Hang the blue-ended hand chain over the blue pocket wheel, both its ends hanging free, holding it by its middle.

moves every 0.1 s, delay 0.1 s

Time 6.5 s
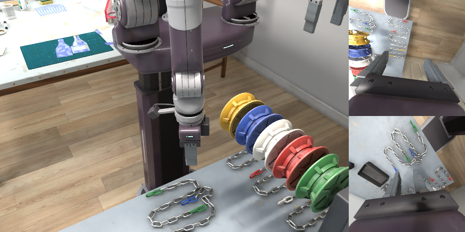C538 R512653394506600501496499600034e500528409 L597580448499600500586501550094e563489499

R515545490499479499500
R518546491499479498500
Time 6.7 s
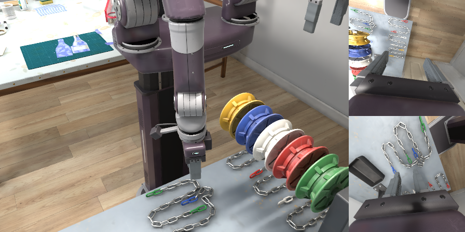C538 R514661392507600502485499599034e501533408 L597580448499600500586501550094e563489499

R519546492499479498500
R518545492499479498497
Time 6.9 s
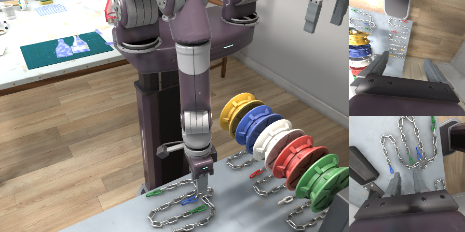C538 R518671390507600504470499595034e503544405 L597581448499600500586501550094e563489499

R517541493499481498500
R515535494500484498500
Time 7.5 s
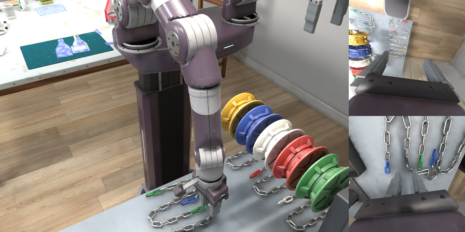C538 R525691387508600506442499582031e509567403 L597580448499600500586501550094e563489499

hold
hold
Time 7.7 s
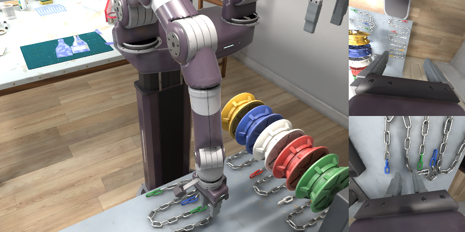C538 R525691387508600506442500582031e509568403 L597580448499600500586501550094e563489499

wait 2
R500498500
hold
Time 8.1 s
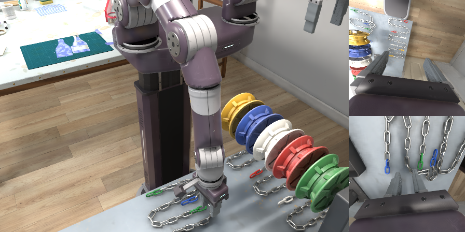C538 R525691387508600506442500582031e509567403 L597581448499600500586501550094e563489499

hold
hold
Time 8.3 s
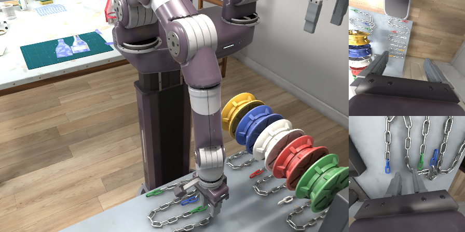C538 R526691387508600506442500582031e509567403 L597581448499600500586501550094e563489499

R499507501
R498515501
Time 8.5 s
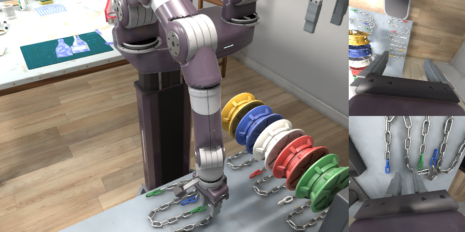C538 R526692387508600506442500582031e509569403 L597580448499600500586501550094e563489499

R497521502500501499500
R498523501
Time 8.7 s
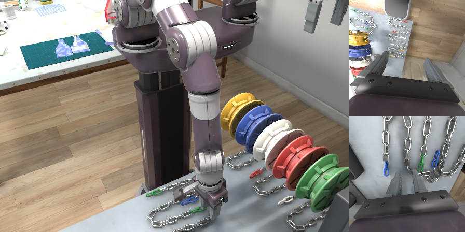C538 R525695387508599506442500582031e509571403 L597580448499600500586501550094e563489499

R498521501
R499516501
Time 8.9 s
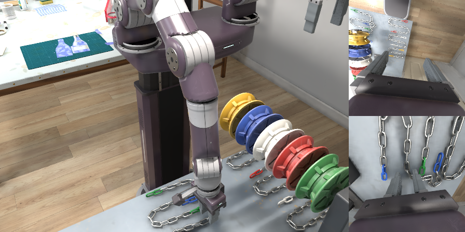C538 R525701387509599506443500582031e508576403 L597580448499600500586501550094e563489499

R500512501
R500508501
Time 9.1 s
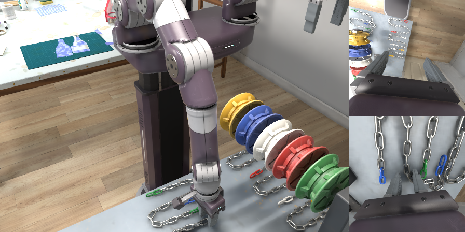C538 R525704387509599506443500582031e508580403 L597580448499600500586501550094e563489499

hold
R500502500500500500495
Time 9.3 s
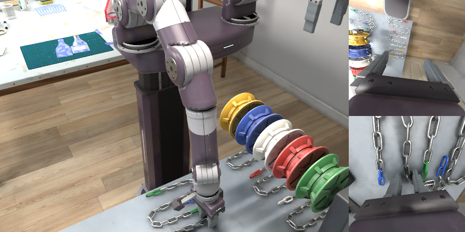C538 R525706387509599506443500582031e508582403 L597580448499600500586501550094e563489499

hold
hold
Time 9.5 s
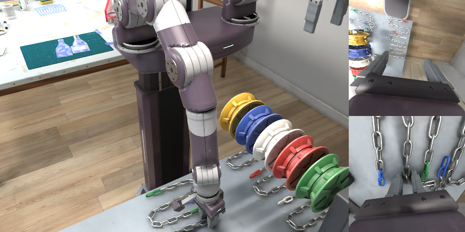C538 R525706387509599506443500582026e508582403 L597581448499600500586501550094e563489499

hold
hold
R499499501499500500474
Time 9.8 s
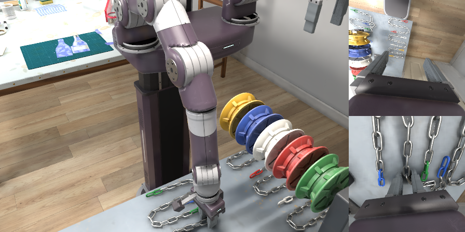C538 R525706387509599506443500582026e508582403 L597580448499600500586501550094e563489499

hold
hold
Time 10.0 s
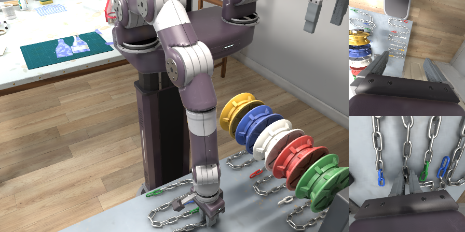C538 R525706387509599506443500582017e508582403 L597580448499600500586501550094e563489499

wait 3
R499496501
R499493501
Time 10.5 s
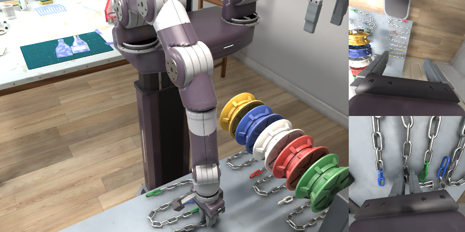C538 R525706387509599506443500582017e508582403 L597581448499600500586501550094e563489499

R497488501
R495484503
